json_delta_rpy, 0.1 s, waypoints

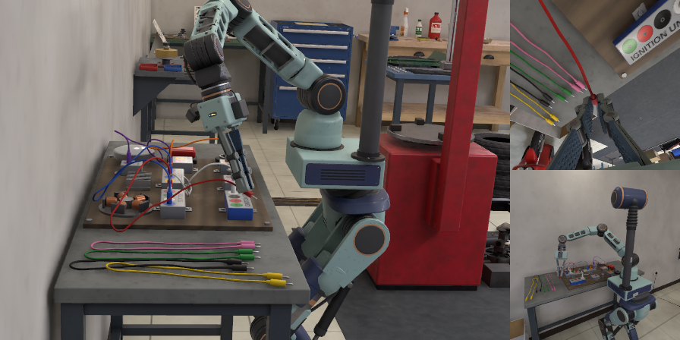R 282 500 125, -32 21 -92, -47 -88 -4, 11. Base. Camera 440 2002 548, -12 -96 -25, -99 11 5

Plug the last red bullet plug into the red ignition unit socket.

{"arm": {"position": {"x": -7.2, "y": -48.7, "z": 6.0}, "rotation": {"roll": -12.0, "pitch": -22.6, "yaw": 4.6}, "grip": 0.00}, "base": {"forward": -0.1, "left": -0.1, "turn_left": 0.0}}
